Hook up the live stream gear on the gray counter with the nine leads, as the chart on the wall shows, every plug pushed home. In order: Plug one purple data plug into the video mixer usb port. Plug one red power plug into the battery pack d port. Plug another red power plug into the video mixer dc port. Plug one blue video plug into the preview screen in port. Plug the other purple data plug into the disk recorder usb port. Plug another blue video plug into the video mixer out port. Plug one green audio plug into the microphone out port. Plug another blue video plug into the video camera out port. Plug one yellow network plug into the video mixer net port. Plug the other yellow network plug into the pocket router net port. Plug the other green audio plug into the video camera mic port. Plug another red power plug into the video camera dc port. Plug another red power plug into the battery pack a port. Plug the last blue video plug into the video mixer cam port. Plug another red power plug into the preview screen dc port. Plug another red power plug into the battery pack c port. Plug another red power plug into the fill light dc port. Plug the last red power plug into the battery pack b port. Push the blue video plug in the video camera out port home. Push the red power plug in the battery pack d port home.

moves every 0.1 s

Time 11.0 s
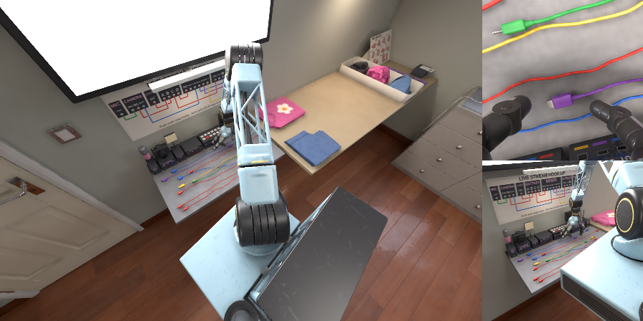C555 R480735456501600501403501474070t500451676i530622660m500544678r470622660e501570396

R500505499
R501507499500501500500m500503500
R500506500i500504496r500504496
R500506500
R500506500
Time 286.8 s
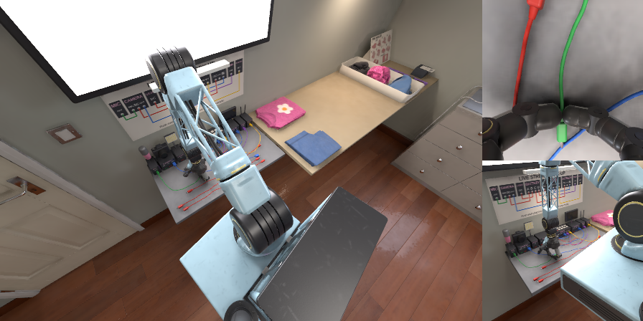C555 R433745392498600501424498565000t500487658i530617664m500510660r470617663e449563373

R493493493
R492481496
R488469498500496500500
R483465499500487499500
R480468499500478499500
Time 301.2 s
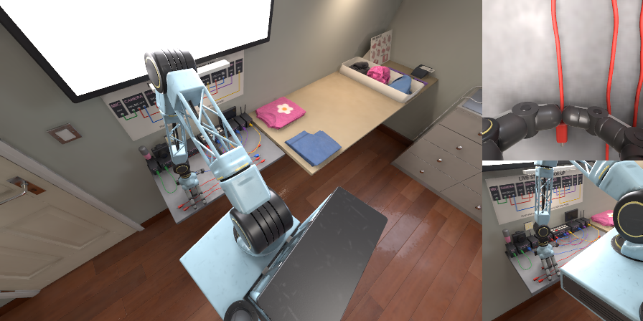C554 R425746368501600497548497412000t500487658i530614666m500509660r470615665e449564373

Ri500507494r500509493
Ri500507494r500508493
Ri500508493
Ri500506495r500502498
Ri500505496r500500501
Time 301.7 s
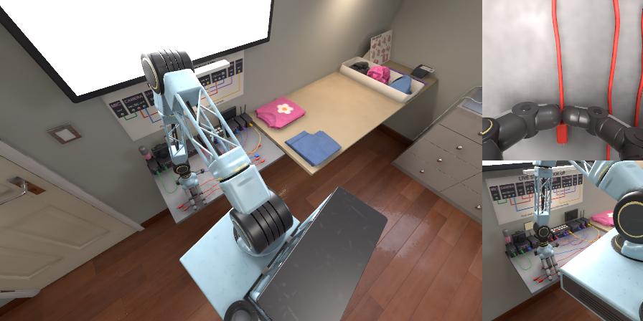C554 R425746368501600498548498412000t500487658i530621660m500509660r470624657e447564372

hold
hold
hold
R497485500
R490471499
R476466493
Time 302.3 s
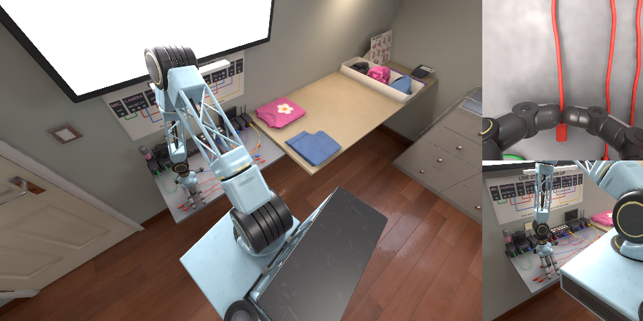C555 R423740368501600498548498412000t500487658i530622659m500509660r470623658e452560373

R462475484
R450485479500501500500
R448492479500503500500
R453496485499512500500
R458498492499520501500
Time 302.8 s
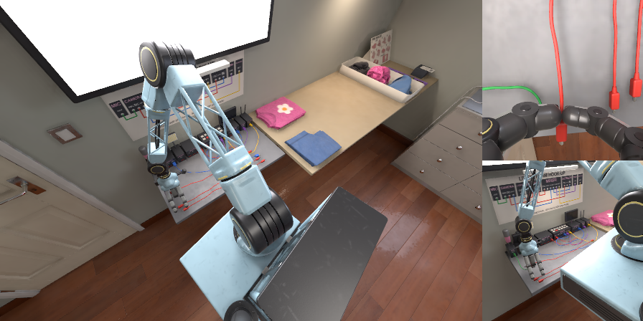C554 R401733360501600498542498409000t500487658i530622659m500509660r470623658e449559369

R463498502499527501500
R467498510499529501500
R476498520499531501500
R484499526500531502500
R493499530500531502500
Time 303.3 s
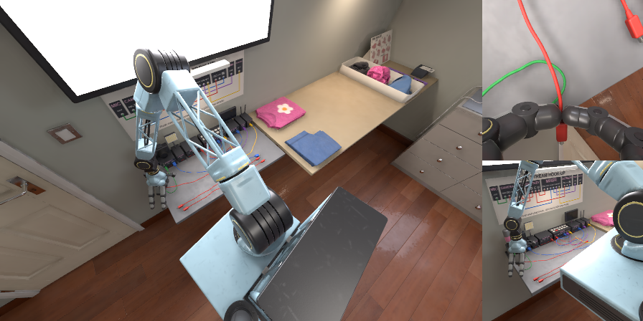C555 R386732366498600497492497400000t500487658i530622659m500509660r470623658e445562368

R497500531500530502500
R502502534500530501500
R504503534500530501500
R506504534501530501500
R508506534501528502500
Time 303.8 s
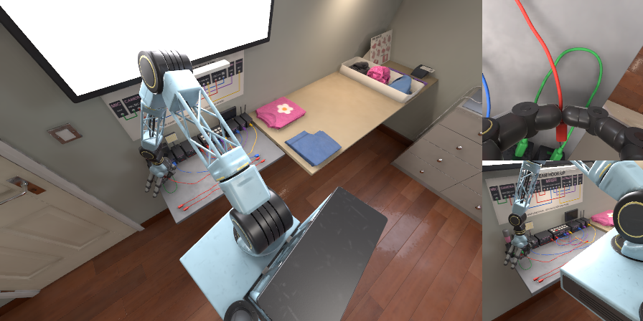C554 R387733382494600498442495418000t500487658i530622659m500509660r470623658e446563371

R507509534501524501500
R507511533500520501500
R505514530500512501500
R504514525
R502510515501500500500
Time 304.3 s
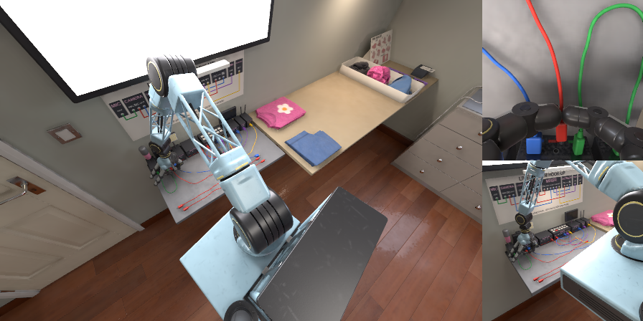C554 R389738398492600500422494438000t500487658i530622659m500509660r470623658e448570376

R500504506
hold
R500499500
hold
hold
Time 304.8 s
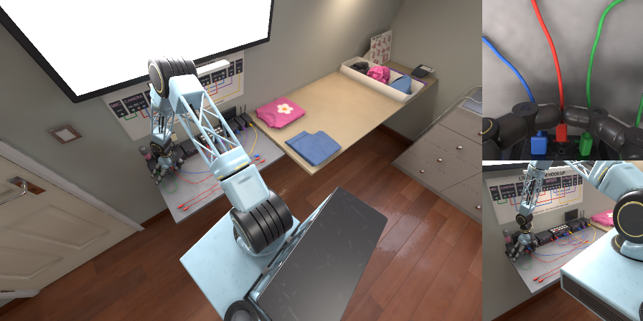C554 R390739399493600501422495438000t500487658i530622659m500509660r470623658e448570376

R497500503500499500500
R494501506
R493501508
R494501507
R495500506
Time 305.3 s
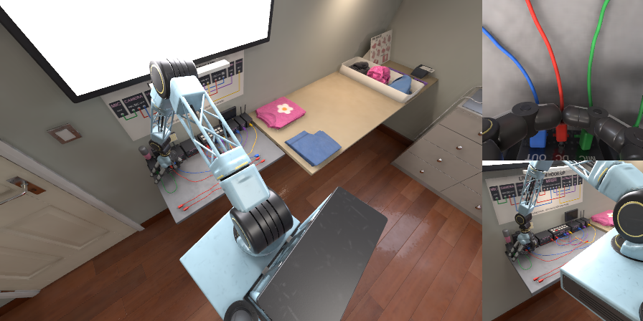C554 R387740402493600501422495437000t500487658i530622659m500509660r470623658e448572378

hold
R498500502i500499501r500502498
hold
hold
R497500502r500500501
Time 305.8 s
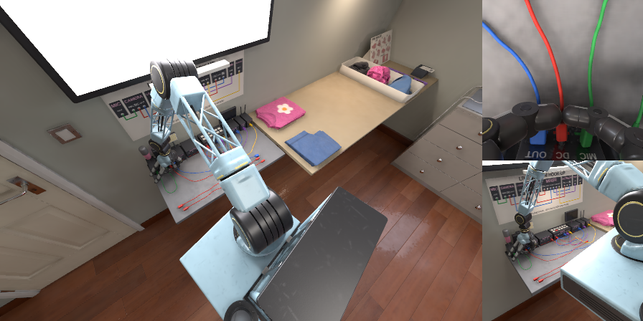C554 R387740403493600501422495437000t500487657i530622660m500509660r470625656e448572378

R495499504
R493499505r500500501
R492499505
R492499505
R492499505
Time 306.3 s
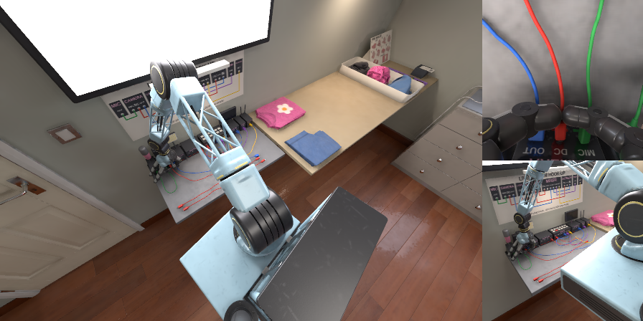C554 R386739403493600501422495437000t500487657i530621660m500509660r470624657e447573378

R492500507
Rr500499501
R492500508
Rt500502499
R492499508
Rr500501500
hold
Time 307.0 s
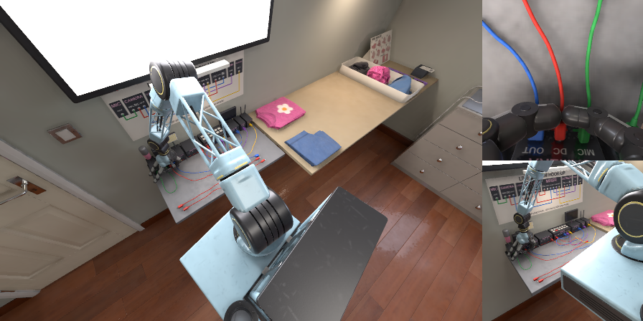C554 R385739403493600501422495438000t500486657i530621660m500509660r470625657e447573378

hold
R492500509499499501500
R493502508499498501500
R493503509
R492503509
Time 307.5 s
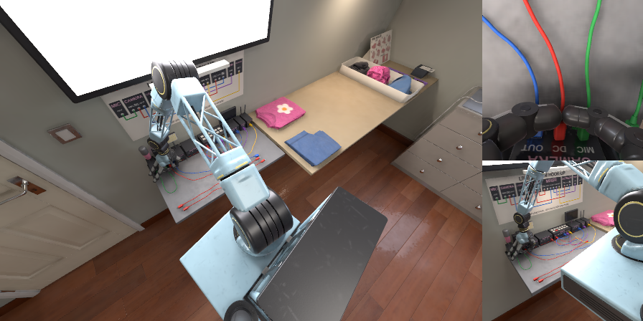C554 R385739404493600500422495437000t500487657i530621660m500509660r470623658e447574379

R492502509
R492500509t500501500r500502498
R492498510
R492497510
hold
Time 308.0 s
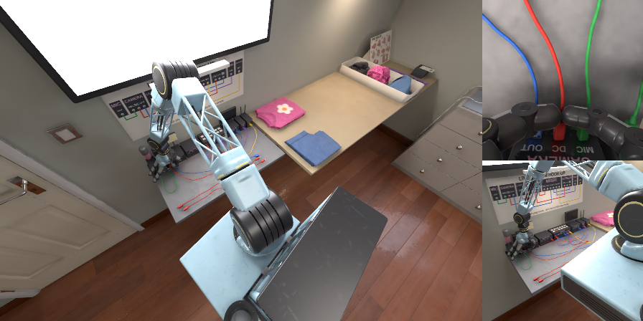C554 R385739404493600500423494437000t500486657i530621660m500509660r470623659e448574379

R492498510
R492499511
hold
hold
hold
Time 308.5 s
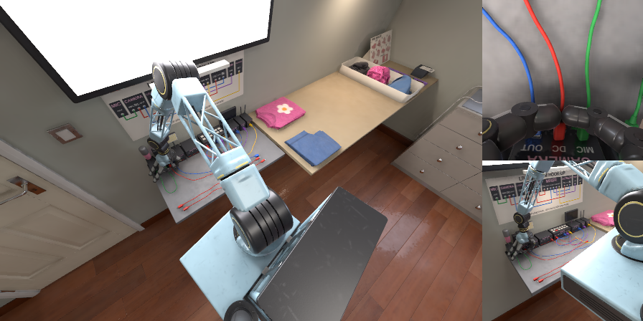C554 R385739404493600500423494437000t500486657i530621660m500509660r470623659e448574379

hold
R495498506
R498498502
R500498500
R502498498
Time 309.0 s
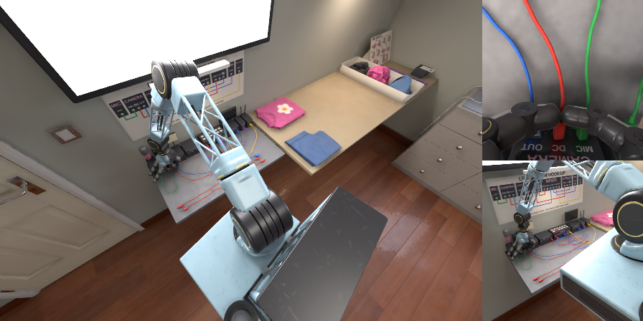C554 R385739403492600501423494437000t500486658i530621660m500509660r470623659e448573378

hold
hold
hold
hold
hold
R501500498
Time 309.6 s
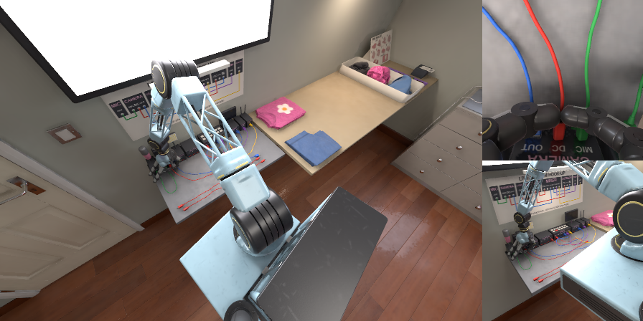C554 R385739403492600500423494437000t500486658i530621660m500508660r470623659e448573378

hold
hold
R500499500
hold
hold
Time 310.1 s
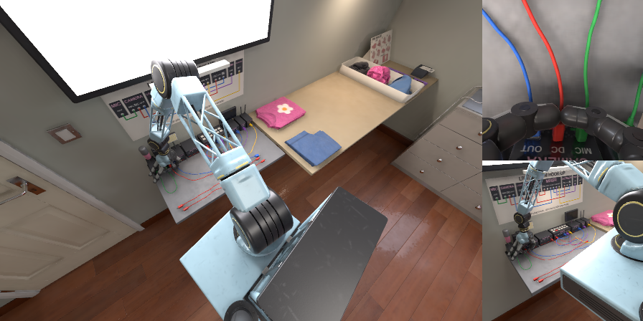C554 R386739402492600500423494437000t500486658i530621660m500508660r470623659e448573378

Rt500499500i500503497m500507500
Rt500495500m500512500
Rt500494500i500503497m500513500
Rt500493500i500504496m500506500
Rm500501500
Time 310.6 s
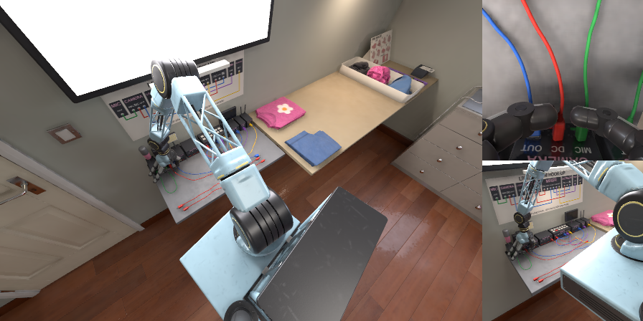C554 R385738402492600500423494437014t500482657i530621660m500519660r470623659e448572378

Rt500496501
R501500500i500503497m500498500
R501500499
R501497498
R502492497t500499501
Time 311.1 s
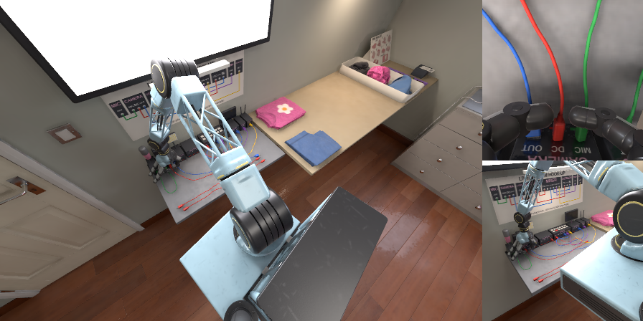C554 R386738402492600500423494437015t500478658i530620661m500517660r470623659e448572378

R503486496t500501501i500503497
R505482495t500502500
R503484495t500503500
R502491497i500503497
hold
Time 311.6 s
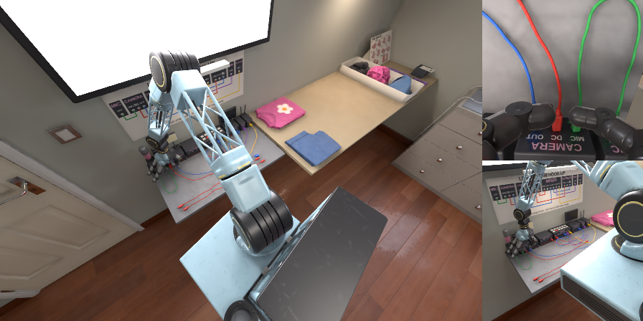C554 R387731400492600501423494437013t500481658i530619662m500517660r470623659e451566376

Ri500503497
Ri500503497
Ri500503497
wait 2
R499500501
Ri500506495
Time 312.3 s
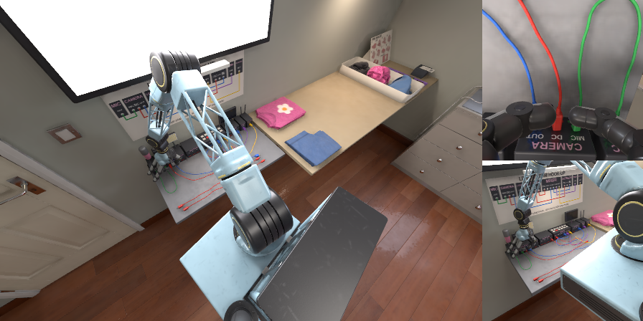C554 R387731400492600500423494437012t500481658i530616665m500517660r470623659e451566376

hold
hold
R508500503t500498499i500505496m500502500
R515500507i500505496
R517501511500499500500i500505496
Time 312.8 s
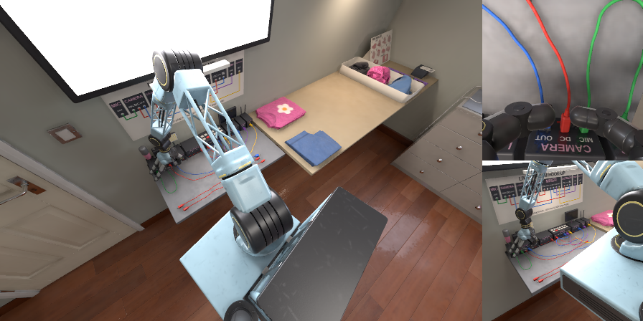C554 R391731402492600500423494437015t500480658i530621660m500518660r470623659e453566377

R513502510t500499500i500504496
R507503506i500503497
R503501503
hold
hold
hold
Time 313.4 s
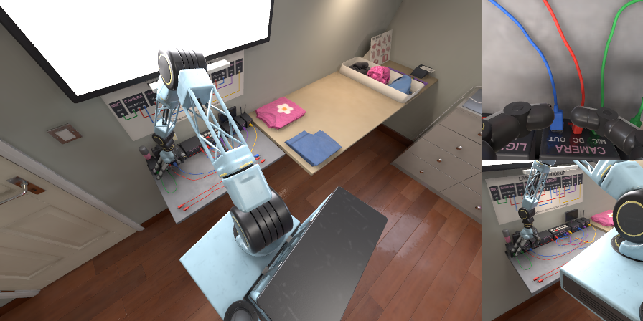C554 R393732405492600500423494436016t500479658i530624657m500519660r470623659e455566379

R501507503496500505500t500501500r500502498e516510515
R501514506492500509500t500503499i500498502m500496499r500500499e531521529
R502519508493501508500t500501500i500501500m500499500r500502498e527525528
R500518505t500502499i500499501m500497499r500502498
R498515500t500505498i500496504m500493497r500501499
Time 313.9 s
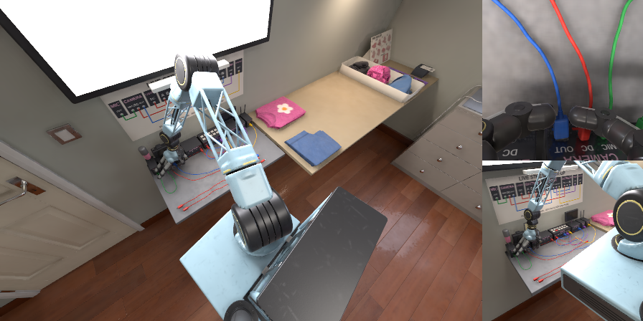C555 R393738406484598493424483437013t500480657i530625657m500517659r470621661e463574387

R499511501t500501500i500499500m500499500r500504496
R500506502t500499501i500502498m500502501r500505496
R500502500r500505496
Rm500503502r500505496
Rm500503502
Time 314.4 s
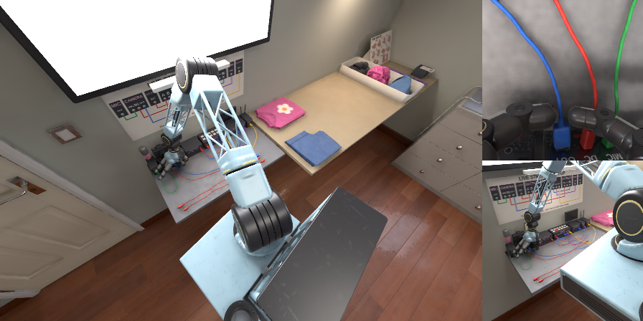C554 R393741407483598493424483437012t500481658i530625657m500516659r470624658e463577389

hold
Rt500504500m500498501
Rt500506500m500495500
hold
Rt500504500m500495500
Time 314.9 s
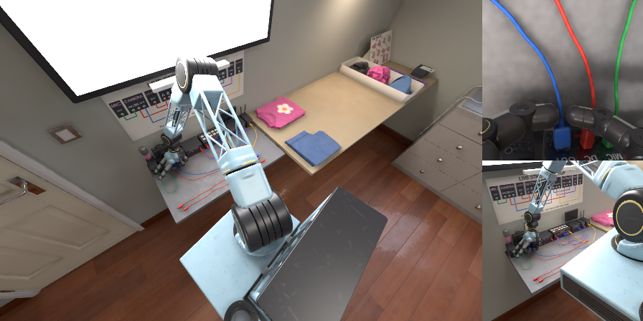C554 R393741407483598493424483437005t500485658i530625657m500513660r470625657e463577388

Rt500504500m500495500
Rm500495500
Rt500504500m500499500
Rt500502498i500498502m500494497r500498502
Rt500505496i500493506m500490494r500494506
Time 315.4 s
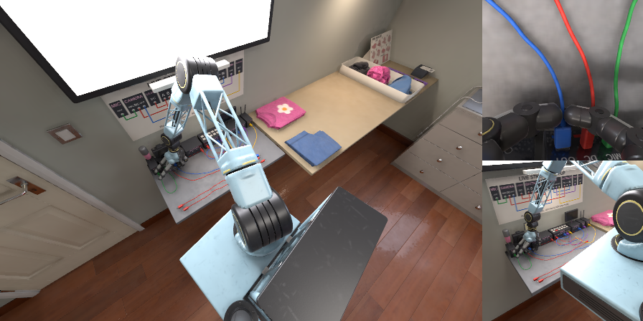C554 R393741407483598493424483437001t500487659i530624657m500512661r470625657e463576388

Rt500506496m500488493r500493506
Rt500506496i500492506m500488493r500492506
Ri500492506r500492506
Ri500492506r500492506
Rt500507496i500492505m500487493r500492506
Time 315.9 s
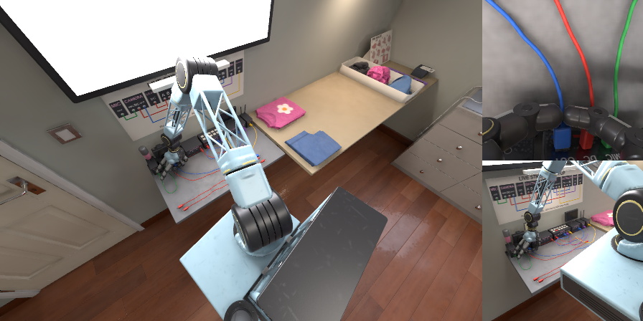C554 R393741407483598493424483437000t500488658i530613666m500510660r470616664e463576388

Ri500492505m500486492r500492505
Rt500508495i500492505m500485491r500492505
R500500501t500510494i500492505m500483490r500492505
R497498502501500499500i500492505r500492505
R494496504502500498500i500494503r500492505
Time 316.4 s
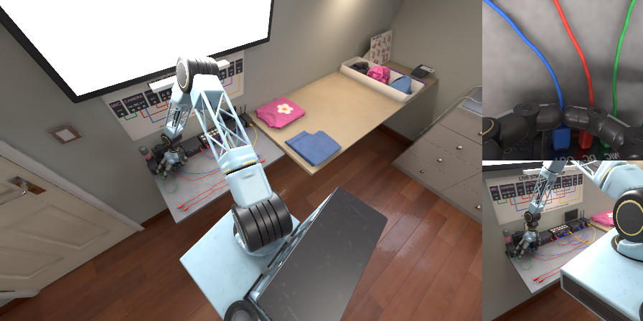C554 R393741407483598493424482437000t500488657i530601674m500509660r470613666e463576388

R493495505502500497500r500492505
R492495506502501497500r500492505
R494497506502502497500i500498500r500492505
R494499507i500498501r500492505
R494500508502502498500
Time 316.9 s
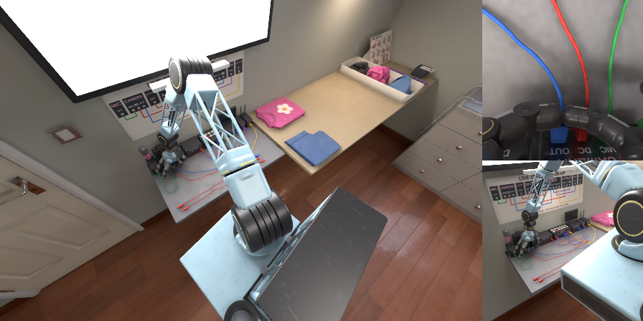C554 R391739407486599495424486437000t500488658i530596676m500509660r470609669e458574386

R494500509
R493500509
hold
hold
R496500506
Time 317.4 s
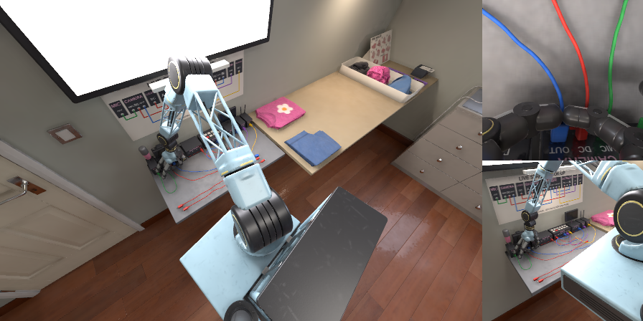C554 R391739408486599496423487437000t500488658i530596676m500509660r470609669e458574385

R499499502
R500499500
R501499499
Ri500499500m500483489r500492505
hold
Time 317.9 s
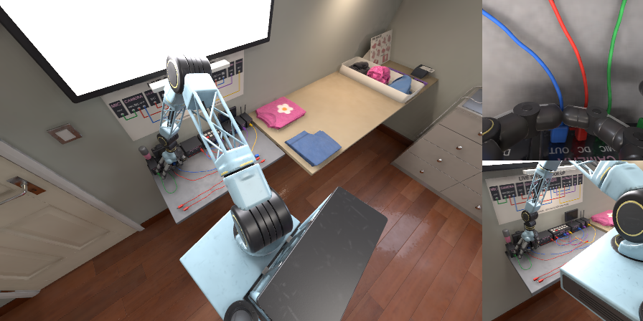C554 R392739407486599496423487438000t500488658i530596676m500508660r470608669e458573384

Rr500492505
hold
hold
Rt500509495i500503499m500485491r500495503
Rt500503497i500514492m500494495r500504497
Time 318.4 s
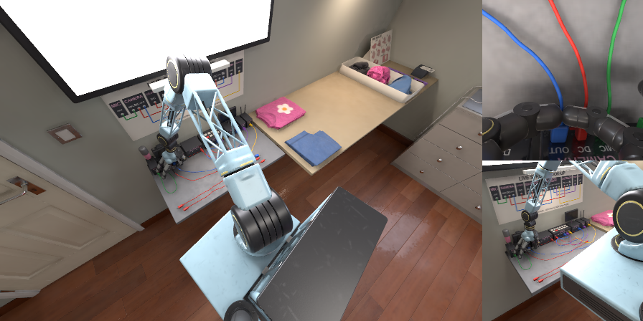C554 R392739407486599496423487438000t500488658i530595676m500508660r470608670e458573384

Rt500496500i500521488m500505499r500510493
Rt500493501i500521487m500508500
Rt500493501i500519487m500508500r500515488
Rr500509492
R500500499t500498500m500502500
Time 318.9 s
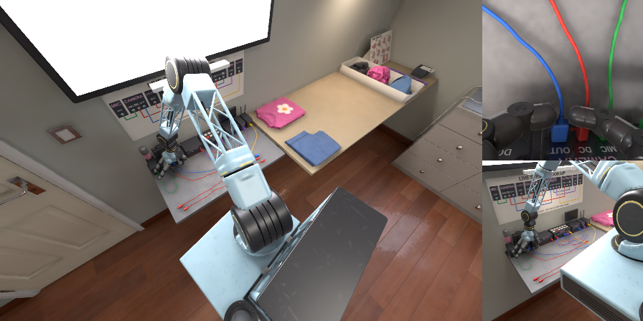C554 R392739407487599497422488438012t500481658i530623659m500517660r470623659e457573384

Ri500502498
Ri500502498
R501499499i500503497
R502496498
R502491497
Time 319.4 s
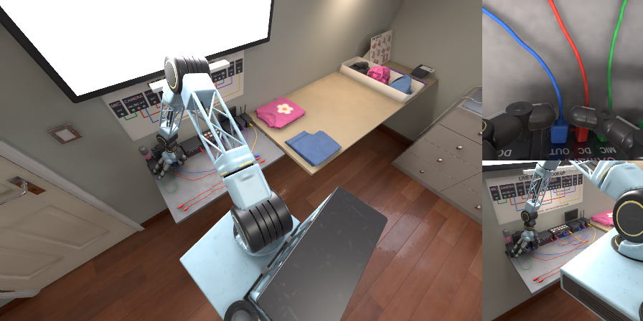C554 R392738406487599497422488438013t500481658i530622659m500517660r470625657e457572383

R502486496
R504482495
R504484495
hold
hold
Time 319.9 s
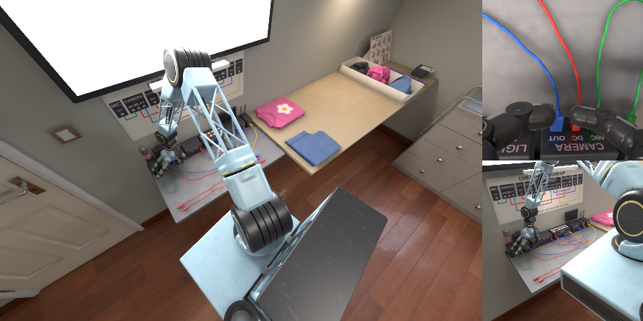C554 R393731404487599497422488438013t500481658i530622659m500517660r470625657e459566381

hold
hold
R516495504t500498500m500502500
R532492508500501500500t500495500m500505500
R548489512500508500500t500492500m500508500
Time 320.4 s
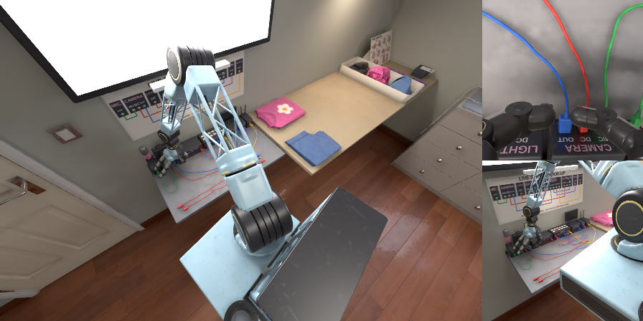C554 R400730406487599497422488438016t500479658i530622659m500519660r470625657e464564382

R554489513500516499500t500493500
R556490514500523498500
R557491514499526497500
R557492514499529497500
R558493515499531497500
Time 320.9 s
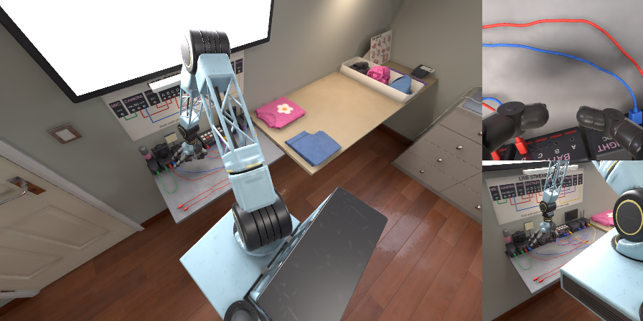C554 R427725413490599501404490472029t500473658i530622659m500525660r470625657e475554380

R557494514499533497500
R557495515499533497500
R557496514499533497500
R557497514498533497500
R557498515498533497500
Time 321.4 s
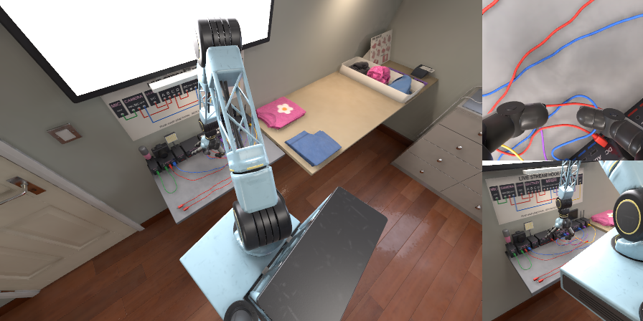C554 R456723420495600503405494530029t500473658i530622659m500525660r470625657e484548379

R558501515498531497500
R557502514498528498500
R557502514498526498500
R554503513499521499500
R548504512499514499500
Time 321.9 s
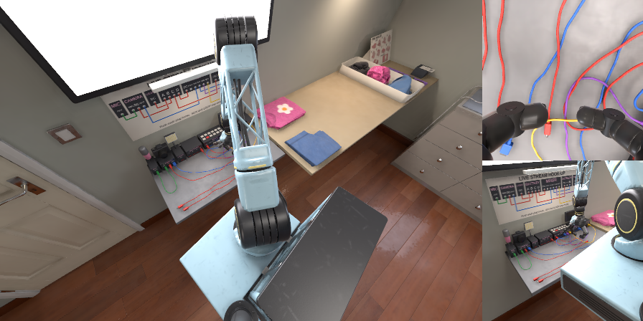C554 R484724427498600501430498571029t500473658i530622659m500525660r470625657e496549382

R541504510500507499500
R532502509
R518501504500500500500
hold
hold
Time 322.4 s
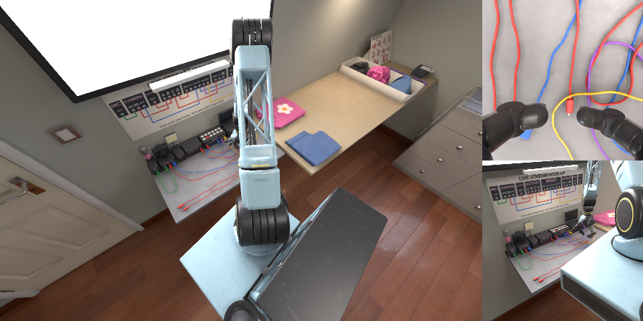C554 R498725431499600501434498575029t500473658i530622659m500525660r470625657e505550385

R499500500
hold
R498505501501495501500t500505500i500502498m500496500
R493515503503487503500t500506500m500495500
R492523504504480504500m500495500
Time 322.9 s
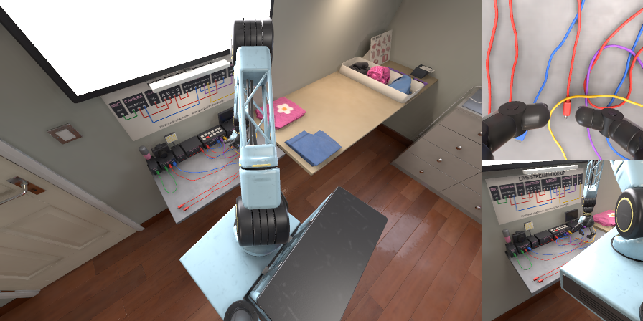C554 R497727432497600503429496570024t500475658i530622660m500523660r470625657e507552386

R493525504504477505500t500504500i500503497m500495500
R495525503503480505500t500498500m500499500
R497528502502486503500t500500499i500502498m500496498r500498502
R498524501501492502500t500499500i500504497m500499500r500500501
R498513500m500499500
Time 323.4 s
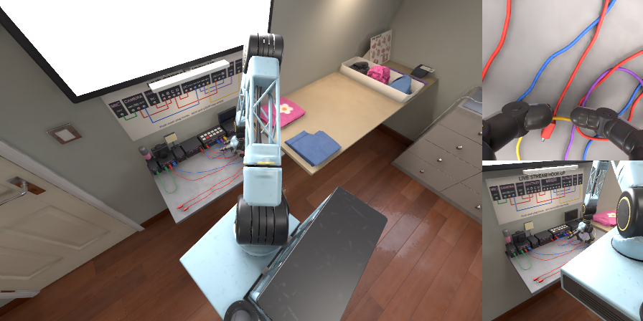C555 R494741433491599504412490546017t500477658i530621661m500518659r470624657e516563393

Rt500502499i500502498m500496499r500498502
Rt500502500i500502498m500500501r500500499
Rt500502499i500500499m500498499r500499500
R500501500t500502501i500501499m500502501r500502498
R500502500t500501500r500502499
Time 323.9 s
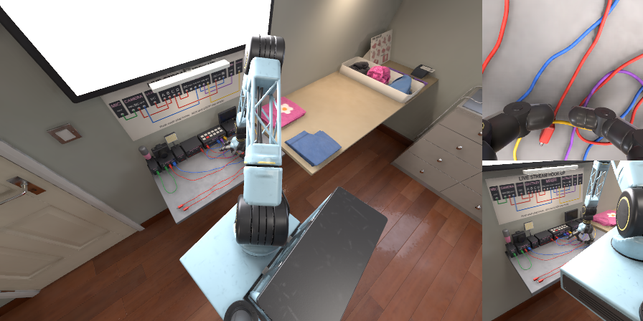C554 R494741433490599505412489546014t500479657i530623658m500516660r470623657e517564394

R500505499
R499506499
R500506500501500500500
R500506501
R500506500
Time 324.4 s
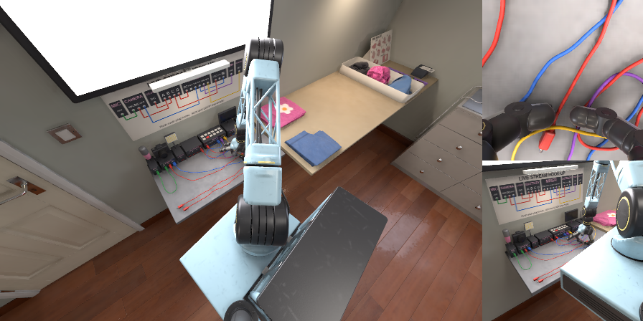C554 R494744433490599506412489545015t500480658i530624657m500518660r470625657e516566395

R500506500
R500504500
R500500500
hold
Rt500499501
hold
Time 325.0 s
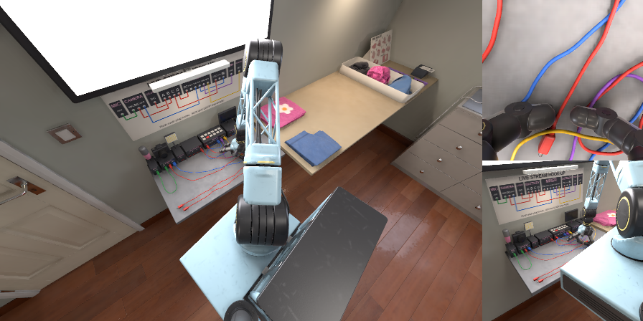C554 R494745433490599506412489545015t500480657i530624657m500518660r470625657e516567396

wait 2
Rt500500501m500499500
Rt500504501m500496500
Rm500495500
Rt500505500m500495500
Rt500504500m500495500
Rt500504500m500495500
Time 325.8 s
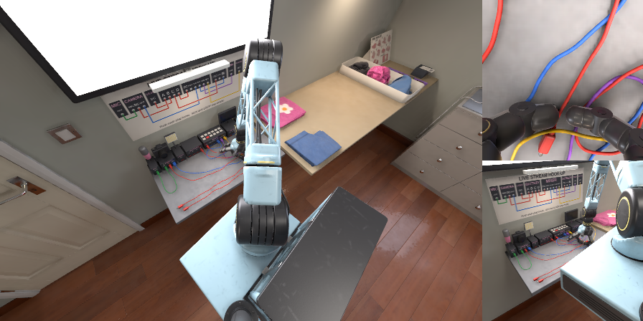C554 R494745433490599506412489545005t500484658i530624657m500513660r470625657e516567396

Rt500504500m500495500
Rt500504500m500495500
Rt500504500m500494500
Rt500505499m500494499
Rt500505499m500498499
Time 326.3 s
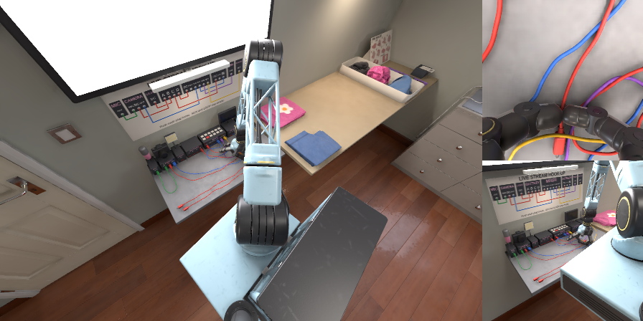C554 R494745433490599506412488545000t500488659i530624657m500509662r470625657e516567396

Rt500501499m500496498
Rt500505496i500496503m500490494r500497502
Rt500509494i500493506m500483490r500494505
R500499499499500500500t500511492i500493506m500480487r500492507
R498493497497501502500i500492506r500492506
